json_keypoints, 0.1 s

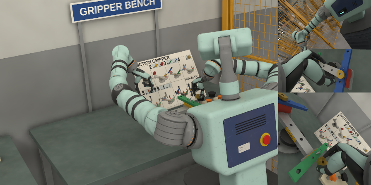R 541 -227 149, 0 0 -100, 98 18 0, 15, tips 13 20 104, 12 57 105, 5 38 53. L 570 57 234, 0 0 -100, 51 86 0, 31, tips 13 -9 104, 13 -70 105, 6 -37 62. Base. Camera -855 833 845, 83 -43 -36, -49 -87 -7
{"right": {"points": [540.8, -226.5, 269.5, 523.9, -229.9, 149.4, 558.1, -223.6, 149.5], "thumb": [12.7, 20.1, 104.3], "index": [12.4, 57.2, 105.0], "middle": [5.4, 38.0, 52.8]}, "left": {"points": [570.5, 56.9, 354.0, 583.1, 79.2, 234.0, 556.9, 35.2, 234.0], "thumb": [13.0, -9.3, 104.1], "index": [12.7, -69.6, 105.3], "middle": [5.7, -36.7, 61.7]}, "base": [0.0, 0.0, 0.000]}

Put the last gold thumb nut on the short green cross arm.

{"right": {"points": [564.0, -206.5, 270.8, 555.9, -208.8, 150.7, 575.5, -205.2, 151.0], "thumb": [13.7, 33.7, 101.1], "index": [14.0, 44.3, 102.1], "middle": [5.4, 37.5, 53.5]}, "left": {"points": [570.9, 57.2, 354.1, 583.5, 79.5, 234.1, 557.4, 35.4, 234.1], "thumb": [13.5, -9.1, 104.1], "index": [12.8, -70.0, 105.5], "middle": [5.7, -36.7, 61.8]}}
